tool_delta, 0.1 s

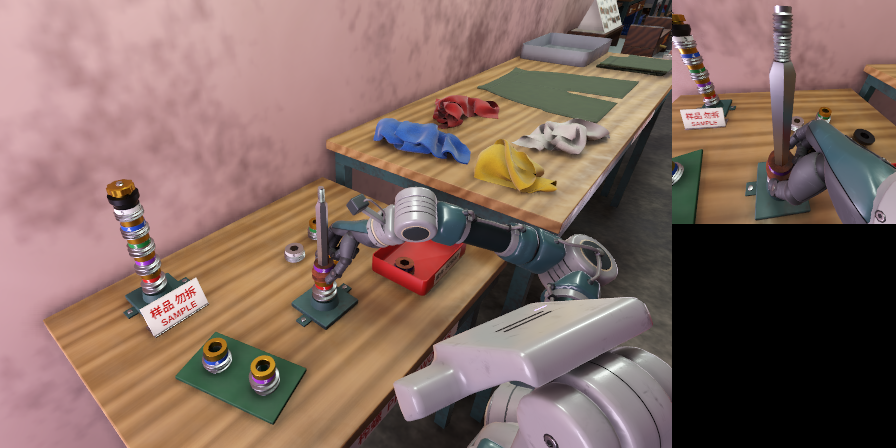R -27 519 610, -52 83 -22, -40 0 92, 26, tips 15 18 125, 15 75 125, 6 43 74, -10 40 66, -22 39 59. Camera 619, -1 56 83, 100 1 0

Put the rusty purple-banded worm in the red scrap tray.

R504501494500500500484t502525494i503474493m500500497r500500497l501500497
